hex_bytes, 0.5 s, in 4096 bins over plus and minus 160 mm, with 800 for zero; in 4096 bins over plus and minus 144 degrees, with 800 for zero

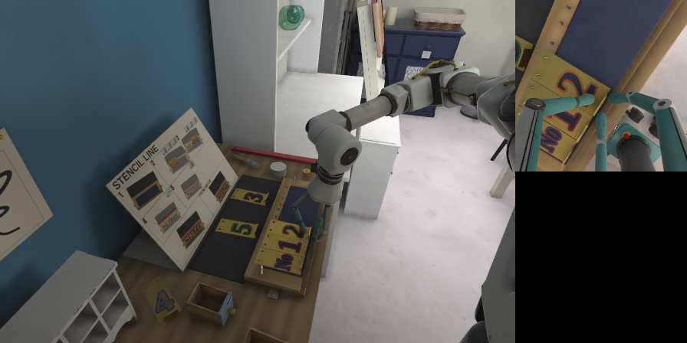R 139 676 611, -13 99 4, 95 14 -29, 24, tips 0 -18 200, 16 9 199, -16 9 200. Base. Camera 716, -1 60 80, 100 2 0

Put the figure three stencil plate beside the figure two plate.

8DF6B6613800800800F6480084C7E779E7C37DD85A7CA7DF800800800
